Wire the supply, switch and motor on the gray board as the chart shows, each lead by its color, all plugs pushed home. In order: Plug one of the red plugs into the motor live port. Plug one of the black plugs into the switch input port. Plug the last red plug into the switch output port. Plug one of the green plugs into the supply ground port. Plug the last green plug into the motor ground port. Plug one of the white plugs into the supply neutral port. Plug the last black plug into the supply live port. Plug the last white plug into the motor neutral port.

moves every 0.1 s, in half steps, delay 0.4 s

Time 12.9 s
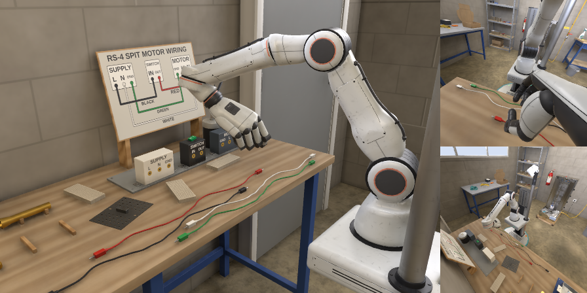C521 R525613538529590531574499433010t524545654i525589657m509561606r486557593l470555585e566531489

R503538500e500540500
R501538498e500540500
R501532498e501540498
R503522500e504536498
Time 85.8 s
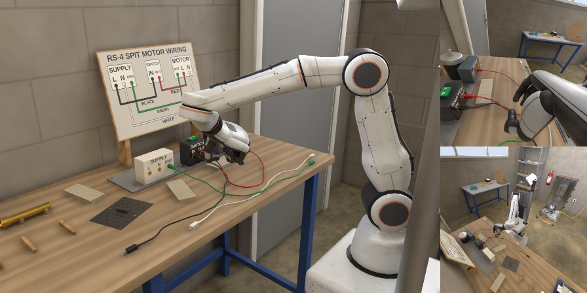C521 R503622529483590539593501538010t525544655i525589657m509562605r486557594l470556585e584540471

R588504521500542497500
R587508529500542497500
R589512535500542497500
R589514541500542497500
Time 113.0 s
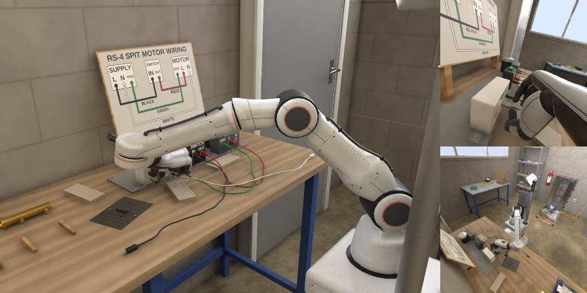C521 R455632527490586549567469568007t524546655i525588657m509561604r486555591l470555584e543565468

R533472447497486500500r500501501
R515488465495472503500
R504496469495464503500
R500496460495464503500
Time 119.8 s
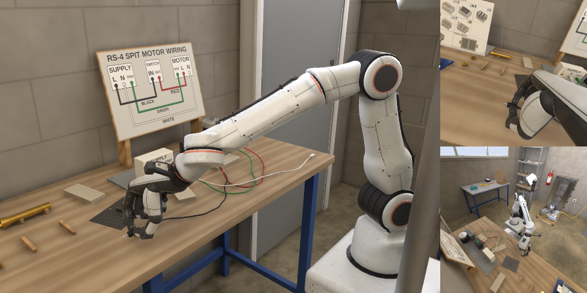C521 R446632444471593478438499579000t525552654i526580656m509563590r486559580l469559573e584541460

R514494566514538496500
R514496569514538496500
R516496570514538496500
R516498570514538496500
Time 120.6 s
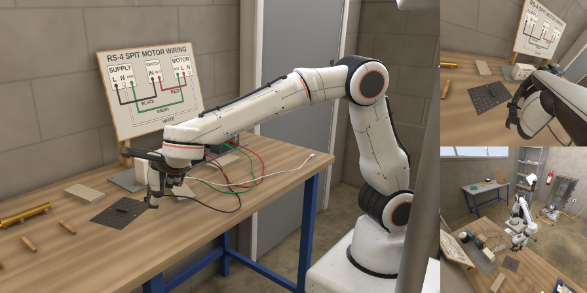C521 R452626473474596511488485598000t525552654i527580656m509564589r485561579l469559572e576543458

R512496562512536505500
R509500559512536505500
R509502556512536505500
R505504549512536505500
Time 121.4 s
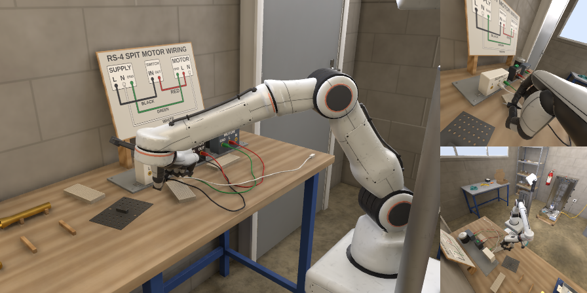C521 R457625500481591537540473587000t525552654i527580656m509564589r485561579l469559572e561551460

R477528538506520505500
R487514518
R498504506502502501500
R503496500
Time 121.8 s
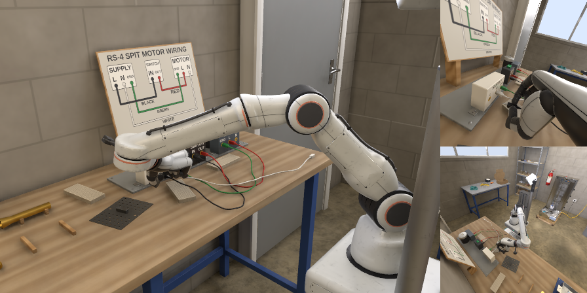C521 R454630513489588547562469573000t525552654i527580656m509564589r485561579l469559572e548561462

Rt501506498i501493497
Rt501504499i500495498
hold
hold
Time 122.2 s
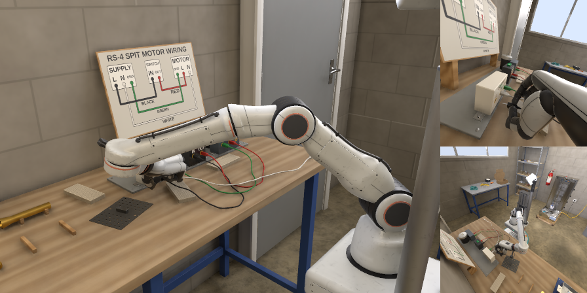C521 R452633516490587549567469568000t525552654i527580656m509564589r485561579l469559572e541568464

hold
hold
R503496500
hold
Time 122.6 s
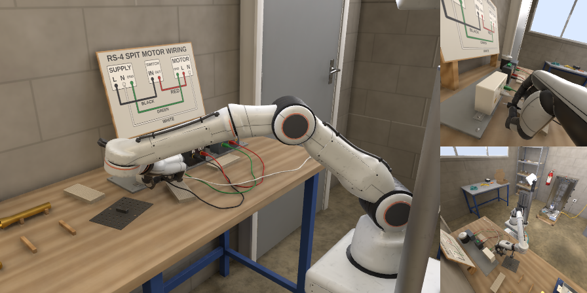C521 R451633516490587549567469568000t525551654i526580657m509564589r485561579l469559572e541568464

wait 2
R498496506
R491496511
R488498514500502500500
R488498514
R488498514
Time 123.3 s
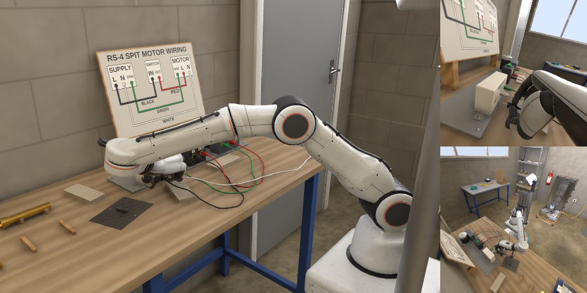C521 R451632516490587549567469568000t525551654i526580657m509564589r485561579l469559572e541568464

R491496511
R495498509
R496498507
hold
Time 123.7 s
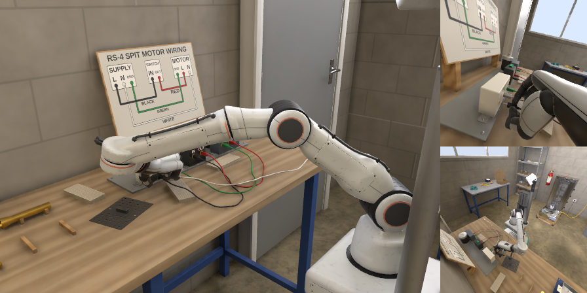C521 R449632519491587549567469567000t525551654i526580657m509564589r485561579l469559572e538571465

R500496503t501505498
Rt501506498i501493497
Rt502507497i502492496
Rt502508497i502491496
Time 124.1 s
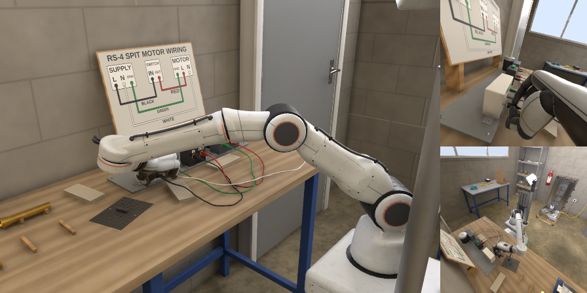C521 R447632520491587549567469567000t525551654i526580657m509564589r485561579l469559572e536573466

R500498503t502510495i502490494
R496500505t502512494i502488493
R492502506
R492500506t503512495
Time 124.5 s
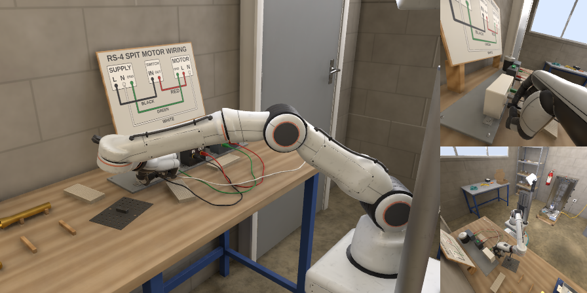C521 R447632521491587549567469567000t524551654i526579657m509564589r485561579l469559572e536573466

R492498506
R495498509
R495500512
R494500513
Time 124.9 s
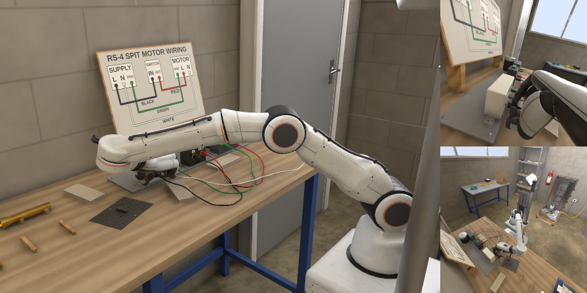C521 R446632521491587549567469567000t524552654i526579657m509564589r485561579l469559572e536574466

R492502512
R491500511
R491500511
R492498509
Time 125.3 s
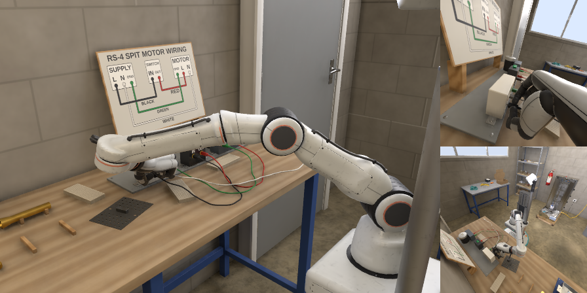C521 R445632521490587549568469567000t524552654i526580657m509564589r485561579l469559572e535575466

R494498510
hold
R498498506t503508497i502491496
R502498501t501502499i500497499
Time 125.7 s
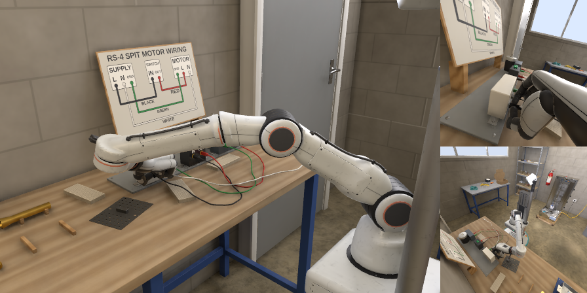C521 R444632522490587549568470567000t523552654i526580657m509564589r485561579l469559572e534577467

R506498500t500499500i500501500
R507498498t500498500i500502500
R511498494t500498500i500502500
R522498484t500498500i499502500
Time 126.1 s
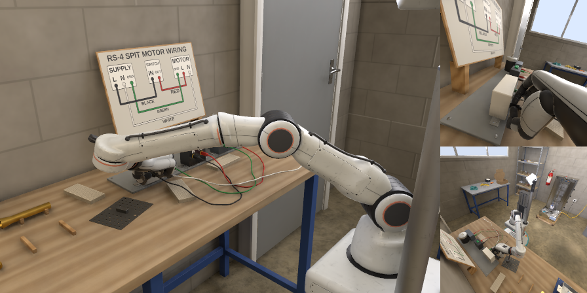C521 R443632523490587549568469567000t523552654i526580657m509564589r485561579l469559572e533577467

R528496477t500496500i499505500m500499503r500499502l500499502
R522496484t501497500m500499508r500498506l501498505
Rm500500510r501495507l502496506
Rt501500501m500500509r500498508l501498507
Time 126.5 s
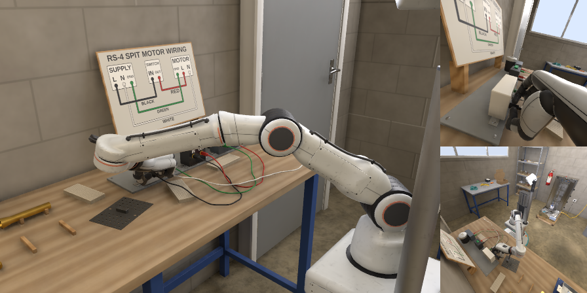C521 R444632523491587549567469567002t523550654i526582657m509564589r485561579l469559572e534576467

Rm500499507r500500505
Rm500498505r500501505l500501504
Rm500500503r500500503l501500503
R504492495t501498500i500502500m500500503r500500503
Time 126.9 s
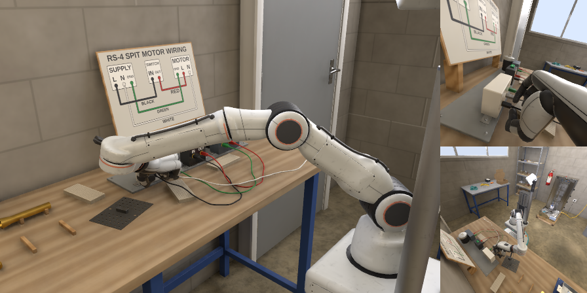C521 R448632519490587549567469567007t524546654i525587657m509563596r486558585l469557577e538572465

R512472484r500499502l501499502
R528454474t500498500l500500501
R555450477
R580460491500506500500
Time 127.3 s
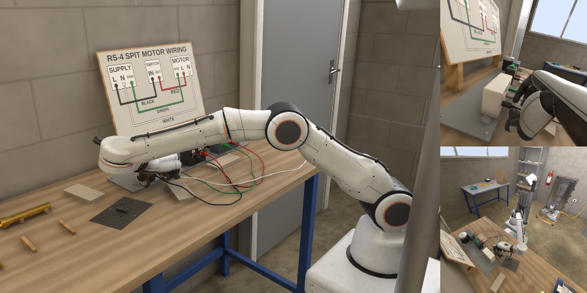C521 R448632520491587549567469567007t524547655i525587657m509561603r486558592l470556583e537572465

R582476516497520503500
R575490536496534505500
R577498555495540503500
R588498564496540505500
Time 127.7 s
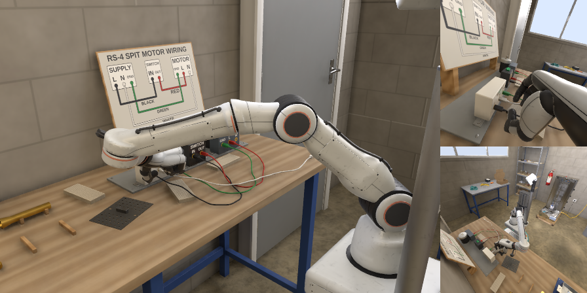C521 R453625515490587549567469568010t524545655i525589657m509561605r486557594l470555585e543565464

R592496568495538506500
R591496567496538505500
R592496568498540506500
R591498567498540506500
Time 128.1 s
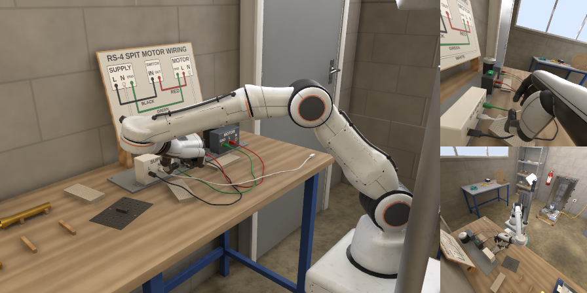C521 R470622521497587548580473554010t524544655i525589657m509561606r486557594l470556585e551558468

R593498566498540506500
R593498566498540506500
R592498562500538506500
R593502558500538506500
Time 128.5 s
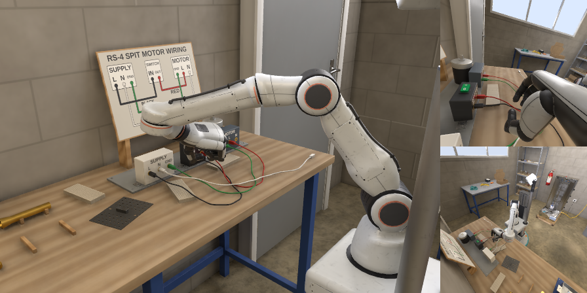C521 R490621535504589546593480530010t524544655i525589657m509561606r486557594l470556585e558553475

R597504553500538506500
R600508550500536506500
R602510545502534504500
R604512539502532504500
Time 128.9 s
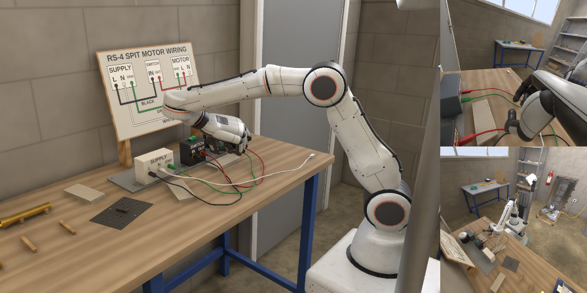C521 R509621549512590542599485504010t524544655i525589657m509561606r486557594l470556585e565550482

R607514533502532504500
R607516530502532504500
R608518531502534504500
R607518530503532505500
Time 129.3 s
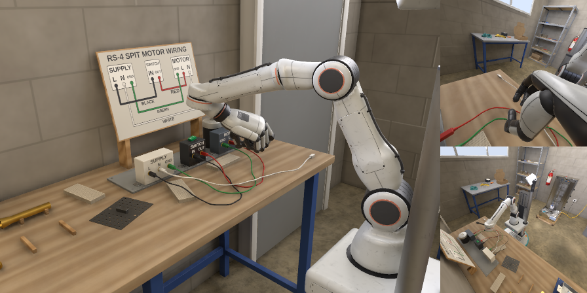C521 R531623559518590539597490477010t524544655i525589657m509561606r486557594l470556585e573547487

R607518530503532505500
R602516526502532504500
R584512523502526501500
R561508516503518500500
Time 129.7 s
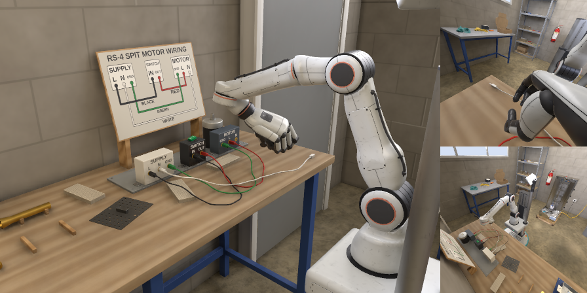C521 R553627566523591535589495455010t524544655i525589657m509561606r486557594l470556585e582544489

R533504508503510500500
hold
hold
hold
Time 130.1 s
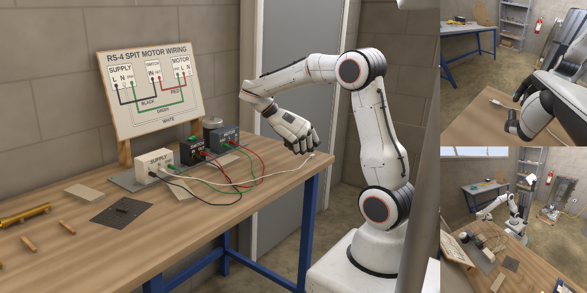C521 R574630571527591531578499437010t524544655i525589657m509561606r486557594l470556585e589543491

hold
hold
R498500499
hold
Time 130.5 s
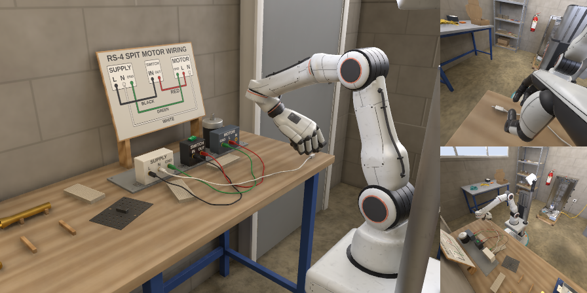C521 R578631572528591531575500433010t524544655i525589657m509561606r486557594l470556585e590543492

hold
R504502501
R514512512499498502500
R523524523499496502500
R526530528500496500500
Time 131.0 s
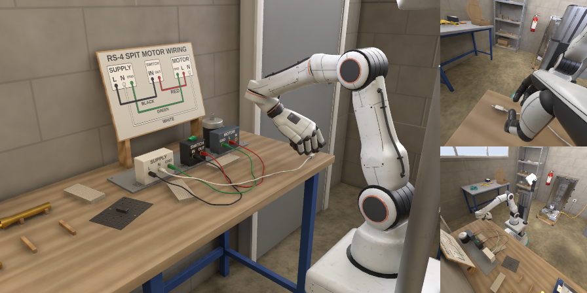C521 R578631572528591531575500434010t524544655i525589657m509561606r486557594l470556585e590543492

R523530525500496500500
R515526516
R509520508t500504500i500496500
R506518502t500506500i500494500
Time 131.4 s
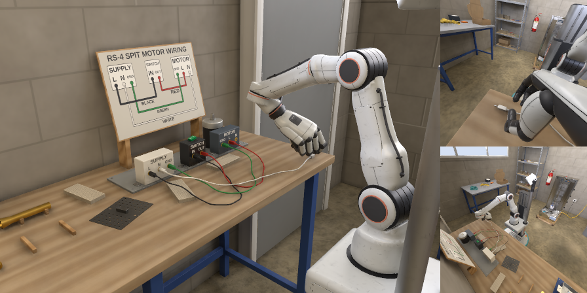C521 R580634575527591531576500435010t524544655i525589657m509561606r486557594l470556585e590543493

R503518500
Rt500503500i501494500
R501504498t500502500i501495500
Ri501495500
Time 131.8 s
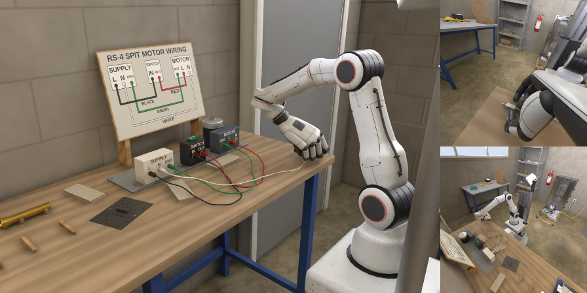C521 R584640579527591531577499436009t524545655i525589657m509561606r486557594l470556585e589544497

Rt500500499i500498499
Rt500504498i500495497m500500497r500501497l501500497
R500502500t500508496i501492495m500499495r500500496
Rt501509496i502491495r500500496l501501496
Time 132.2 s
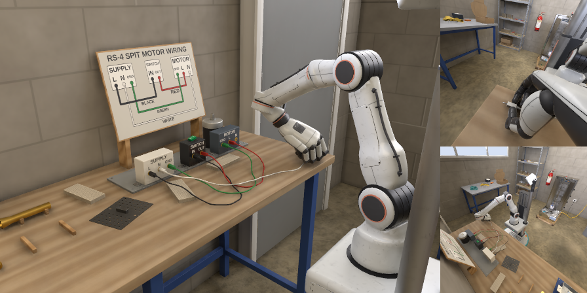C521 R584642579527591532577500436000t525550655i526581657m509561605r486557594l470556585e589545497

R501500498t501510497i502491496m500500495r500500496l501501496
Rt501510497m500500495r500500496
Rm500500495r500501496l500501497
Rm500500496r500501496l500501497
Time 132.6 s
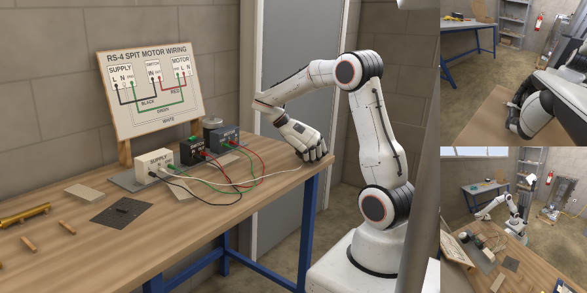C521 R584643579527591532577500436000t525551653i526579656m509561603r486557591l470556582e589545497

Ri501490495m500500496r499501496l500501497
R501498498m500500496r499501496l500501497
R500484500500498500500
R494464500502494501500t501508497i502492496m500502498r500501497l500501497
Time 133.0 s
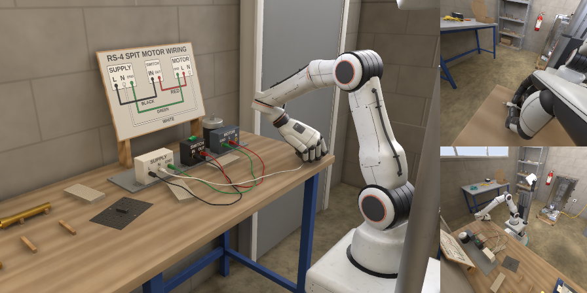C521 R584643579527591532577500436000t525552654i527579656m509561596r486557586l470557578e589545497

R479444500503484503500t500506497i501493496m500502498r500502498
R465436501505474504500t500503499i501496498
R458448503505470504500m500502498r499502499
R454466504503468505500t501505498i501494497m500501499
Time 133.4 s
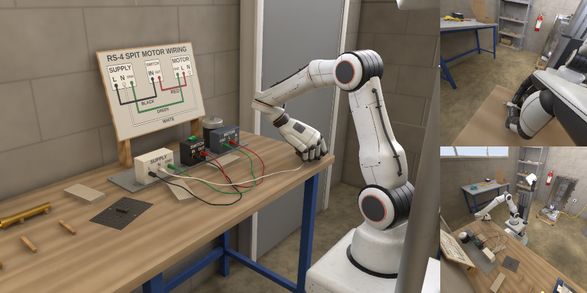C521 R584641580527591532577500436000t525552654i526579656m509561591r486558582l469559574e589544497

R458480506503466505500t501507497i501493497
R465488504505464507500t501506497i501494497
R463494502503464508500
R460494503502464510500t501507497i502492496
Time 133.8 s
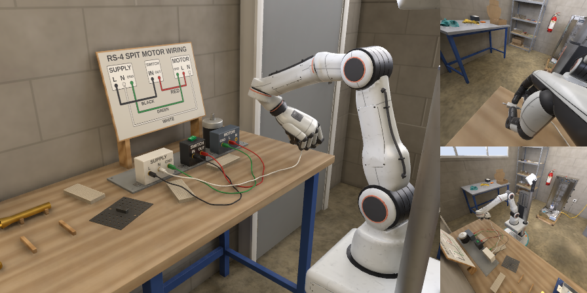C521 R577630580518591538587503450000t525551654i526580657m509563589r486560580l469559572e592541489

R458496506502462510500t501509497
R457496507501462508500t501510496i501490495
R455496506501464508500
R454496507501464508500i502489495
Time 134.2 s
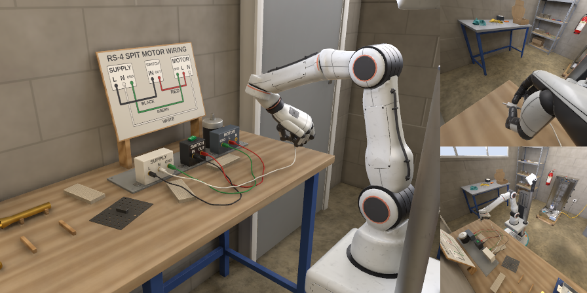C521 R567627582503591542596508474000t525551654i526579657m509564589r485561579l469559572e595539482

R455494509499464510500t502510496
R455496509499462510500
R458496508499462510500
R461496508498464509500
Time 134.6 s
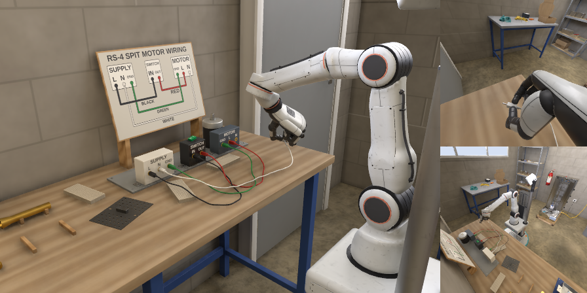C521 R556627583487590541599514502000t524552654i526579657m509564589r485561579l469559572e598538478

R465496509498464509500
R469500510498462509500
R474500512496464510500
R472504513495464509500
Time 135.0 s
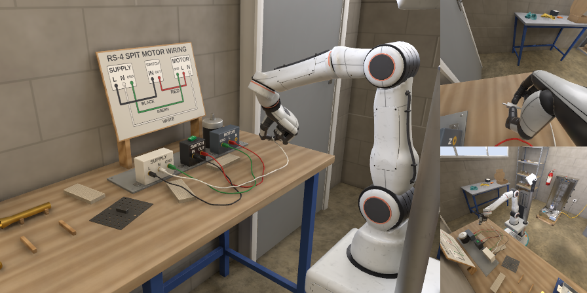C521 R545626585471589535594520528000t525551654i526579657m509564589r485561579l469559572e601538475

R453514523496470507500
R436524534498478506500
R439530536497482503500
R457528531499486504500
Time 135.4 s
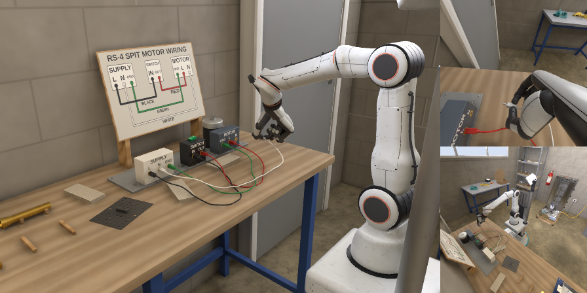C521 R537626587458588522582526552000t525551654i526579657m509564589r485561579l469559572e602537473

R481516518
R498504506500498503500
hold
Rt501507497i501493496
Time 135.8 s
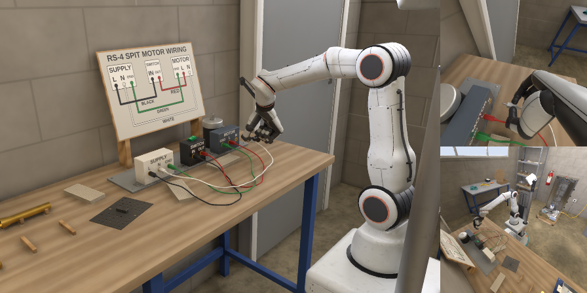C521 R525631592452587511569530565000t525551654i526579657m509564589r485561579l469559572e597539481

Rt501504498i500495497
hold
hold
R497498503500504500500
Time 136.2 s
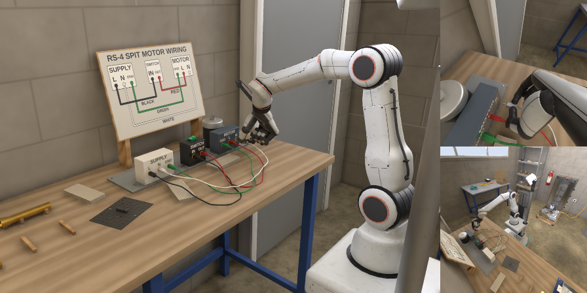C521 R522633595450586509567532568000t525551654i526579657m509564589r485561579l469559572e595540484

R493498508500508500500
R491500511
R491500511t501506498i501495497
R491498511502502501500t501505499i501495498
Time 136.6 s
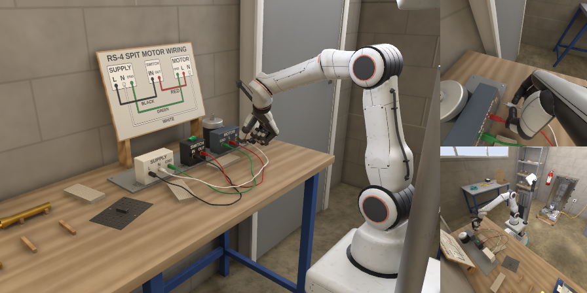C521 R522633595450586509567532567000t525551654i526579657m509564589r485561579l469559572e595540484

R491498508
R492498506
R495498506t501505498i501495497
hold
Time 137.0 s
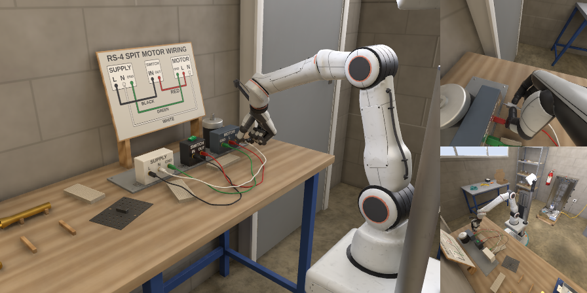C521 R520633597451586510569532565000t525551654i526579657m509564589r485561579l469559572e593541486

Rt502506498i501494497
Rt502507497i501493496
Rt502508497i501492496
R499498502t502510496i502490495
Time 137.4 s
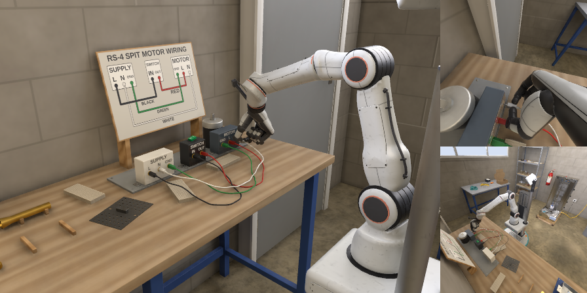C521 R519633598450586511570532565000t524551654i526579657m509564589r485561579l469559572e591541488

R496498505t503513495i503488493
R492498506
R489498506i502487493
R490496505
R491498508
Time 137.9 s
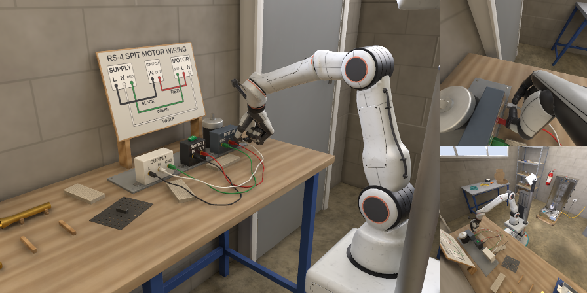C521 R518633599450586511570532565000t524551654i526579657m509564589r485561579l469559572e591541488

R491500508
R491500508
R488500508
R485500508
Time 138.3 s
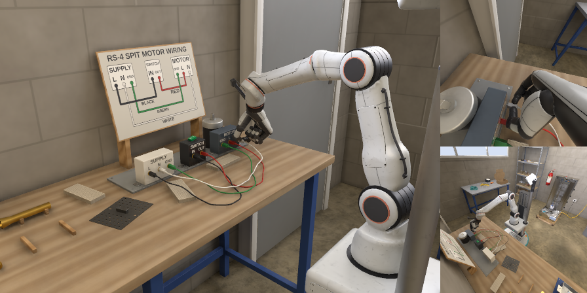C521 R517633599450586512570532564000t524552654i526579657m509564589r485561579l469559572e590542489

R486498507
R490500505
R492500506
hold
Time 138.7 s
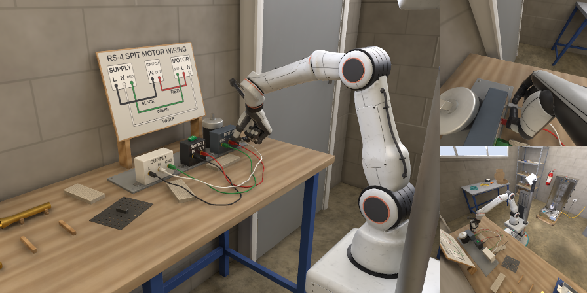C521 R517633600450586512570532564000t523552654i526580657m509564589r485561579l469559572e590542490

Rt504509496i502490495
R496500505t502503499i501496498
R499500502t500499500i500501500
R502502501t500499500
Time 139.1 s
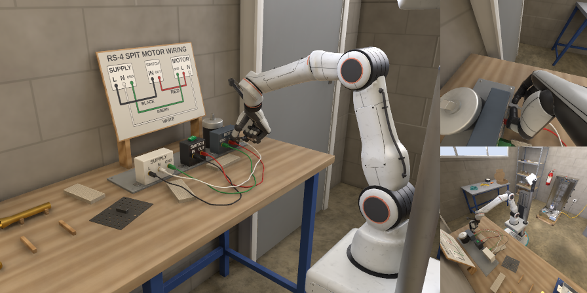C521 R516633601450586512570532564000t523552654i526580657m509564589r485561579l469559572e589542490

R507502498t500498500i499502500
R518502486t501498500i500502500
R528500477498500499500t500495501i499506500m500499503r500499502l500499502
R522498482t501495501m500499508r501496504
Rt501496500m500497510r500498508l501497507
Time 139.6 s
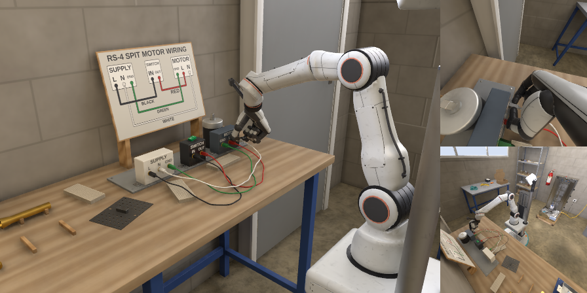C521 R516633601450586512569532565001t522551654i526581657m509564589r485561579l469559572e589542490

R501498498t501500500m499499510r500499506l501499504
Rt501502500m499500508r500500504l501498508
Rr500500503
Rm500500503r500500503l501499505
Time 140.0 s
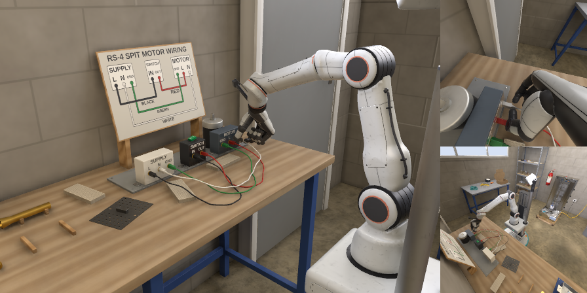C521 R520633598450586511570532565008t523546655i525586657m509563592r486559581l468558573e592541487

Rt500503500i501497500m500500502r500500505l501500503
R501500496500502500500t500502499i501497498l501500501
R502500494500504500500t500501500i500497499m500501501l500500501
R502500494498504499500t500503500i500495500r500500501
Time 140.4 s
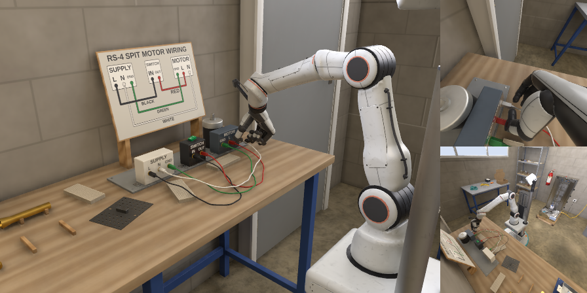C521 R520633598451586511570532565007t524546655i525588657m509561603r486557588l469556582e592541487

R502500494498504499500
Rt500504500i501495500
Rt500503500i501495500
R500498500t500503500i501495500
